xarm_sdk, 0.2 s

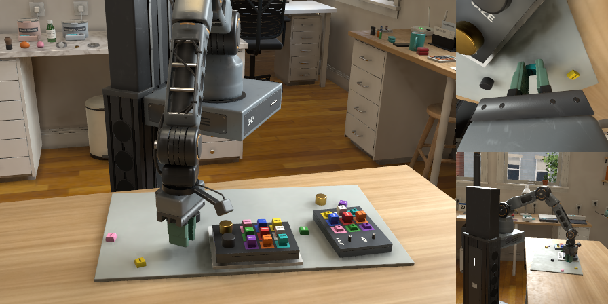R 213 -476 839, 0 0 -100, -1 -100 0, 17. Base. Camera 664 -1268 1392, -38 84 -38, 91 41 1
arm.set_servo_cartesian([213.4, -476.2, 838.9, 179.9, -0.1, -0.4])
arm.set_gripper_position(155)
base.move(0.0, 0.0, 0.0)

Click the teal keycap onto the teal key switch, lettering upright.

arm.set_servo_cartesian([229.6, -461.2, 874.9, 180.3, 0.1, -3.4])
arm.set_gripper_position(1)
